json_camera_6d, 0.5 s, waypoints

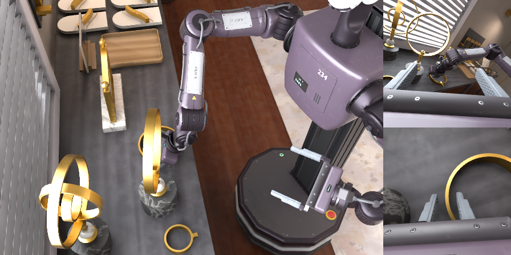R -117 116 1401, -47 49 73, 9 -80 59, 34. L 233 109 997, -86 -37 35, 43 -89 14, 110. Camera 1223, 1 -59 -81
{"right": {"position": [-0.117, 0.116, 1.401], "rotation": [-0.876, -0.345, -0.336, 0.089, -0.801, 0.592], "gripper": 0.034}, "left": {"position": [0.233, 0.109, 0.997], "rotation": [-0.266, -0.272, -0.925, 0.435, -0.890, 0.136], "gripper": 0.110}}

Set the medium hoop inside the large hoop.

{"right": {"position": [-0.119, 0.120, 1.407], "rotation": [-0.876, -0.341, -0.342, 0.079, -0.801, 0.594], "gripper": 0.000}, "left": {"position": [0.233, 0.109, 0.997], "rotation": [-0.264, -0.272, -0.926, 0.437, -0.889, 0.137], "gripper": 0.110}}
